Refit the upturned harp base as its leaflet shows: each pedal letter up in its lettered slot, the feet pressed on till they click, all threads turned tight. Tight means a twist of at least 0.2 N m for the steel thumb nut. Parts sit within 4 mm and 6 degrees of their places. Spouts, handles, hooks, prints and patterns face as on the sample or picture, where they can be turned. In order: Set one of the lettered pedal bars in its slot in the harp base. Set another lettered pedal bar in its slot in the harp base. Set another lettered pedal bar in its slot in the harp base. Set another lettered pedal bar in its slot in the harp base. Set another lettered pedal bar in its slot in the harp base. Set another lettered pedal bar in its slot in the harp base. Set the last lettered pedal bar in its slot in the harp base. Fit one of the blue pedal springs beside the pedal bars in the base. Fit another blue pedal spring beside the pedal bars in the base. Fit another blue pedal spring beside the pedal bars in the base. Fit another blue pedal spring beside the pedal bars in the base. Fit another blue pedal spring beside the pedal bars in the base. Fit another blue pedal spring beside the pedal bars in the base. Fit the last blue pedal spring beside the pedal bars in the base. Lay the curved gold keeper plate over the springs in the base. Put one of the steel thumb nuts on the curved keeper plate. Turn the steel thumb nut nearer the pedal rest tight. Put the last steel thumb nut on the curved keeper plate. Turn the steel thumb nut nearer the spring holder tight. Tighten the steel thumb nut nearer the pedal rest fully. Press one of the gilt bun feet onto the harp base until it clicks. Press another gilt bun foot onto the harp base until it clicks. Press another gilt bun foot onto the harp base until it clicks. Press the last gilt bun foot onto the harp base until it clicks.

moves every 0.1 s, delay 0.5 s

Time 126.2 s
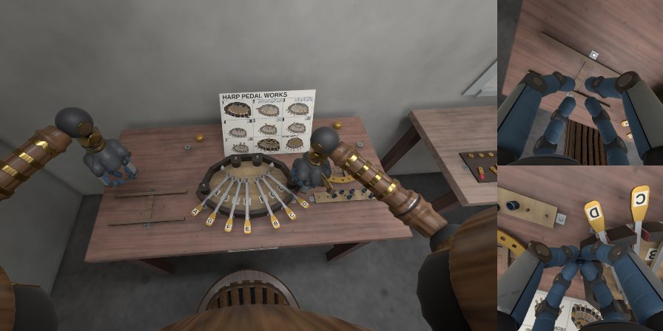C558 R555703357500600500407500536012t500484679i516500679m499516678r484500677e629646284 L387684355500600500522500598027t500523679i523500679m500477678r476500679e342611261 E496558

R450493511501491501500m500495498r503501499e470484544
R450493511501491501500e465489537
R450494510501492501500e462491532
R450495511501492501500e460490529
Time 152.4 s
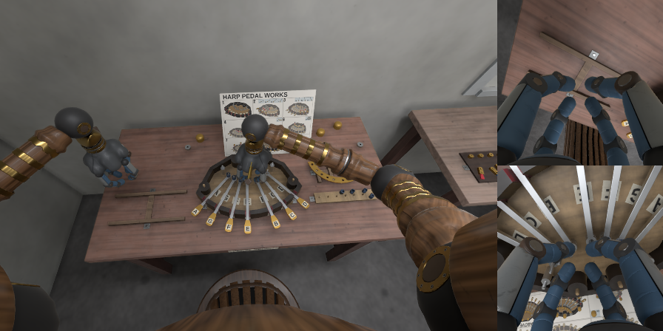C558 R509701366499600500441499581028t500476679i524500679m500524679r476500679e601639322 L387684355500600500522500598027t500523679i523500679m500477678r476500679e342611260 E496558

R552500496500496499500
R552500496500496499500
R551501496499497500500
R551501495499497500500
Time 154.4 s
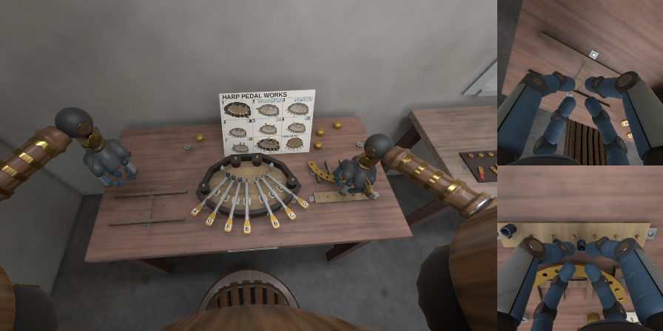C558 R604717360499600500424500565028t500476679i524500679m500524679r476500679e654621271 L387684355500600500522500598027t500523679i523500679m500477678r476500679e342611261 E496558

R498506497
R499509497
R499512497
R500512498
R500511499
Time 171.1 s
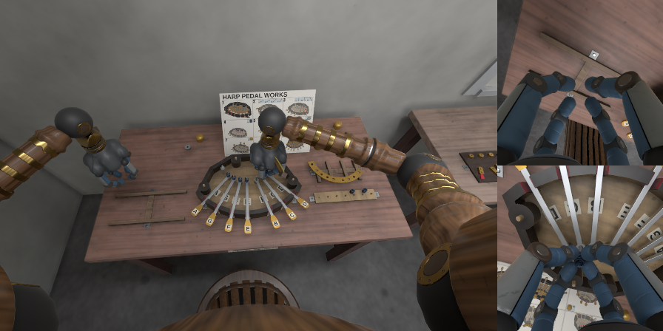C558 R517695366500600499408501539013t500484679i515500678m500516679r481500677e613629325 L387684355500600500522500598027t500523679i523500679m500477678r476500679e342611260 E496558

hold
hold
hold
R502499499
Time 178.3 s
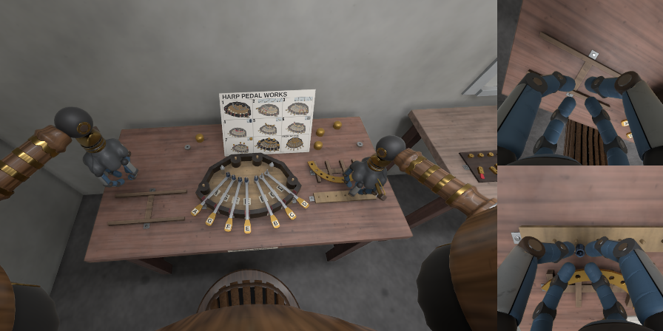C558 R615719360500600500424500565029t500475679i524500679m500524679r476500679e655621267 L387684355500600500522500598027t500523679i523500679m500477678r476500679e342611261 E496558

R500501498
Rt500503500i497500500m500497500r502500501
Rt500505500i494500500m500494500r504500501
Rt500501500r505500500
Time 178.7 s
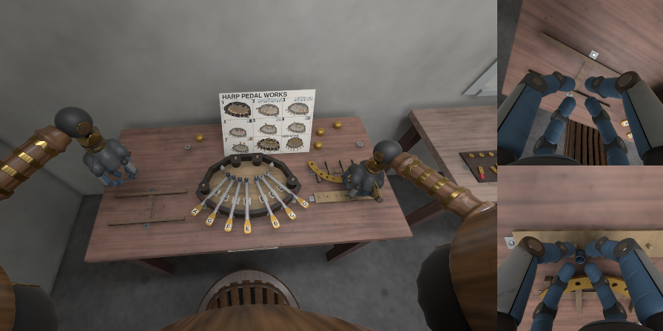C558 R615724360500600500425500566029t500475679i524500679m500524679r476500679e654624267 L387684355500600500522500598027t500523679i523500679m500477678r476500679e342611261 E496558

Ri494500499m500494499r506500499
Ri494500499m500494499r506500499
Ri494500500m500494500r505500500
Ri499500500r500501500
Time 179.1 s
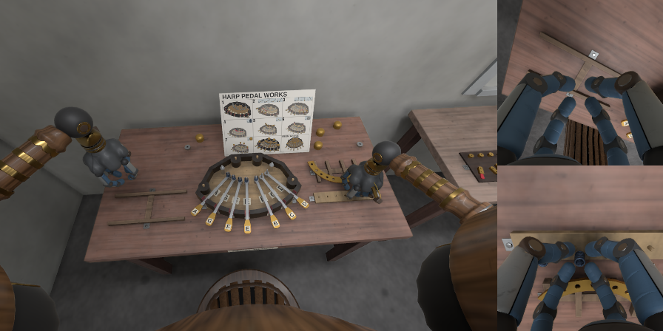C558 R615725360500600500425500566027t500477679i523500679m500523679r476500679e653624267 L387684355500600500522500598027t500523679i523500679m500477678r476500679e342611261 E496558

Rt500504498i496500497m501497498r504501497
Rt500506498i494500496m501496497r507501496
Rt500505498m501497497
Rm500498498r506500497
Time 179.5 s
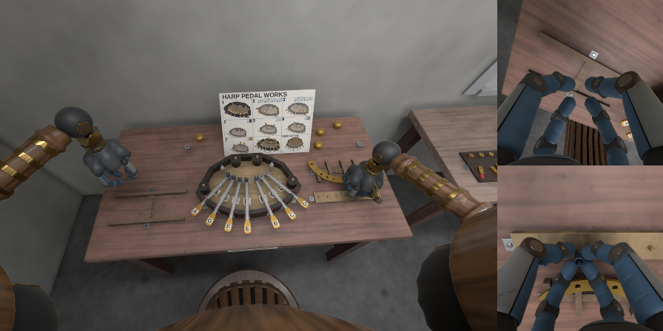C558 R615725360500600500425500566020t500476679i517500679m500516679r482499679e653624267 L387684355500600500522500598027t500523679i523500679m500477678r476500679e342611261 E496558

hold
Ri494501497
hold
hold
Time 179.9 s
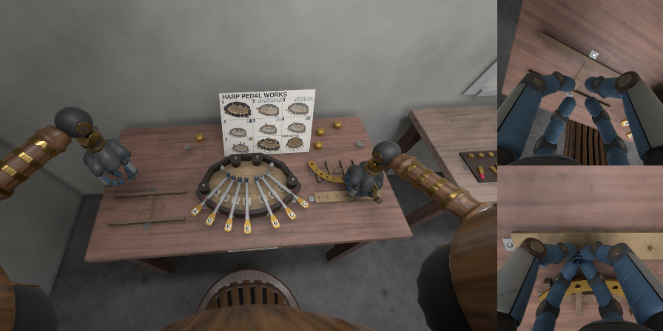C558 R615725360500600500425500566015t500479679i516499679m500513678r483500678e653624267 L387684355500600500522500598027t500523679i523500679m500477678r476500679e341611261 E496558

R498491500e503494504
R494483500500499500500
R479479502500496500500t500501499
R464479503500494500500
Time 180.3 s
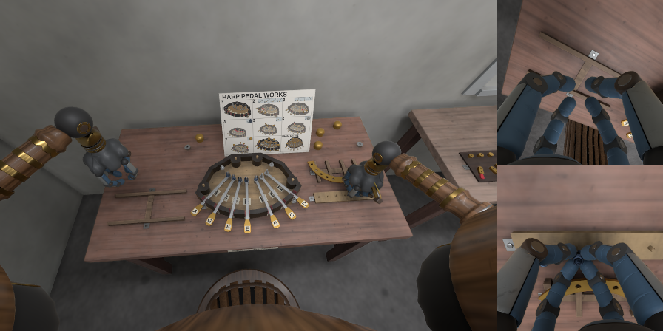C558 R615725360500600500425500566015t500479678i516500679m500513677r484499678e653624267 L387684355500600500522500598027t500523679i523500679m500477678r476500679e341611261 E496558

R454480505500493500500
R450481506500494500500
R448483505500494500500t500501500
R449485505500494501500
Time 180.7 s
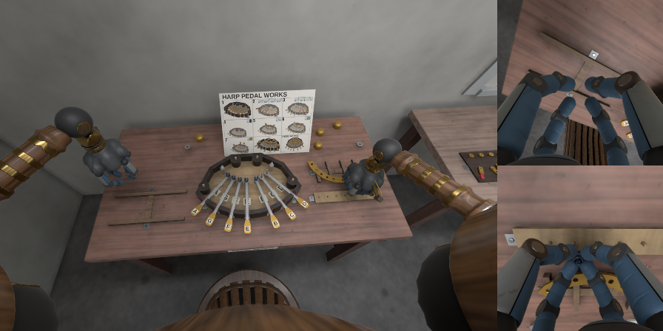C558 R613720360500600500424500565014t500480678i516500679m500514678r484499678e655622268 L387684355500600500522500598027t500523679i523500679m500477678r476500679e341611261 E496558

R449485505500494501500
R449484505500493500500i493500496e482501538
R449485505500492500500
R448485506500492500500
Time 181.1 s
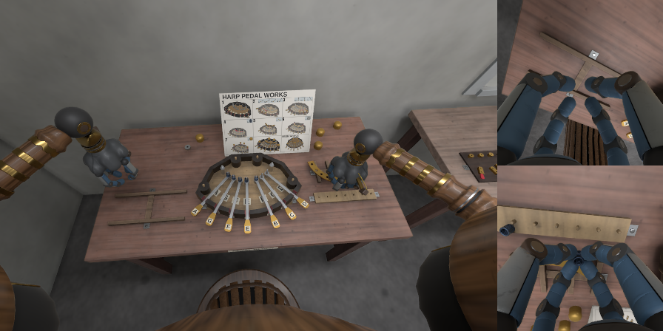C558 R593712363500600500418500557014t500480678i516500679m500514678r484499678e652623277 L387684355500600500522500598027t500523679i523500679m500477678r476500679e342611261 E496558

R449485505500492501500i494500497
R449485505500492501500
R449486505500493500500
R449486505500494500500e468499539
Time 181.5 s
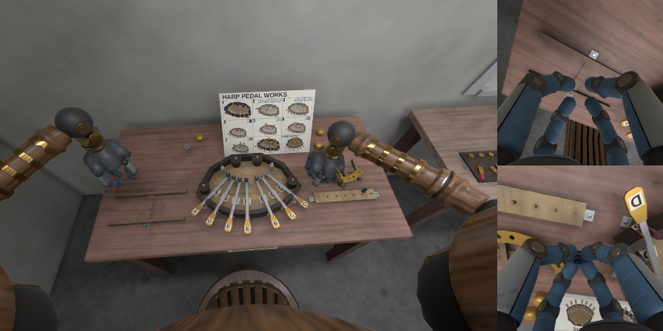C558 R570705365500600500412500548014t500480678i515500678m500514678r484499678e646625291 L387684355500600500522500598027t500523679i523500679m500477678r476500679e342611261 E496558

R448488505500493501500e466498537
R449491505500493501500e463499534
R452501504501492501500r506501497e463501529
R458510504501491501500
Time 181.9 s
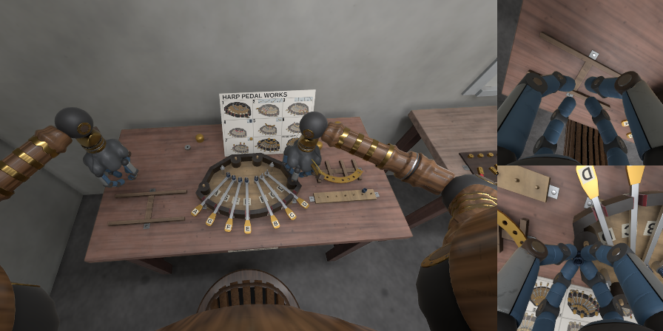C558 R547699368500600500407500537014t500480678i515500678m499514678r483499678e635626307 L387684355500600500522500598027t500523679i523500679m500477678r476500679e342611261 E496558

R475516502501494501500
R492516500
R501510499500499501500
R503503499
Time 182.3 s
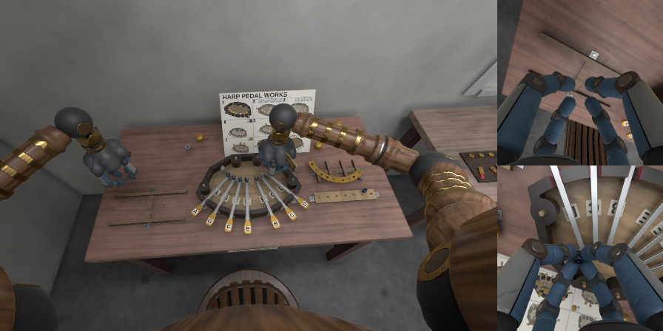C558 R525695370500600499404501528014t500480678i515500678m499514678r483499678e620625323 L387684355500600500522500598027t500523679i523500679m500477678r476500679e342611260 E496558

R502500499
R501500499501500500500
hold
Rm500499500
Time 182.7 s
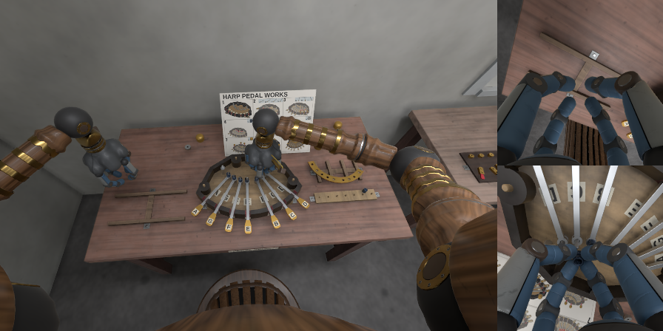C558 R515701371500600500402500520014t500480678i515500678m500514678r483500678e611627328 L387684355500600500522500598027t500523679i523500679m500477678r476500679e342611260 E496558

hold
hold
R502499499t500499500m500498499
R503499499t500499500
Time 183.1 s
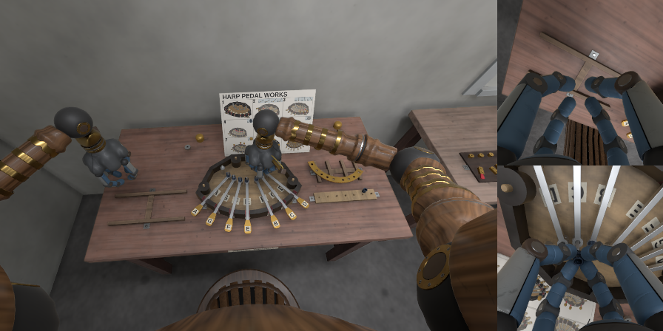C558 R515702371500600500402500520014t500480678i515500678m500514678r483500678e610627328 L387684355500600500522500598027t500523679i523500679m500477678r476500679e342611260 E496558

Rt500501500
Rt500502499i495500498m501496498r505500498
hold
Ri495500497r505500497
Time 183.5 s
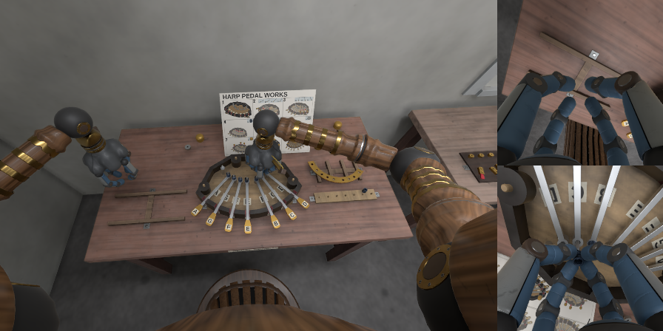C558 R515702371500600500402500520014t500480678i515500678m499514678r483500678e611627328 L387684355500600500522500598027t500523679i523500679m500477678r476500679e342611260 E496558

R501501499i494500497m500497498r505501497
R501504499
R501505499
R501506499
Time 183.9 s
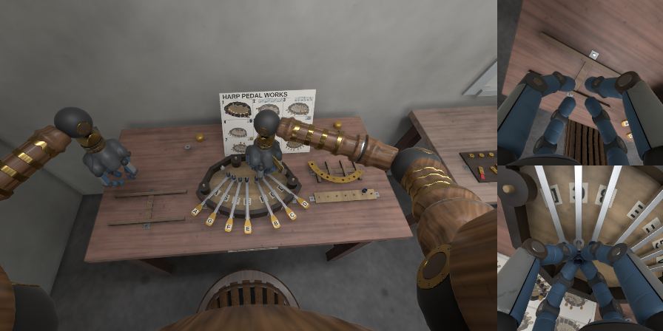C558 R516702371500600500402500520014t500480678i516500679m500514678r483499678e611627328 L387684355500600500522500598027t500523679i523500679m500477678r476500679e342611260 E496558

R501508499
R501512499
R501515499
R501515499
